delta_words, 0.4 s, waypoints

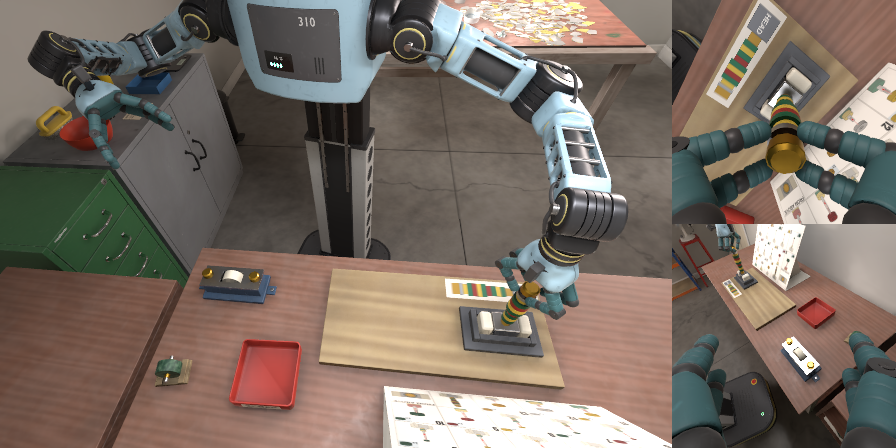R -414 391 568, 67 55 -50, -66 12 -74, 112, tips 19 -66 131, 19 66 131, -19 66 131, -19 -66 131. L 318 585 309, -1 100 0, 50 0 -86, 18, tips 19 17 109, 19 -17 109, -19 -17 109, -19 17 109. Base. Camera 775, -4 76 64, 100 6 0

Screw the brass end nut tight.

R right 0 tipaway 0 L right 0 ccw 58 open 1t500500500i500500500m500499500r500500500 B500500500
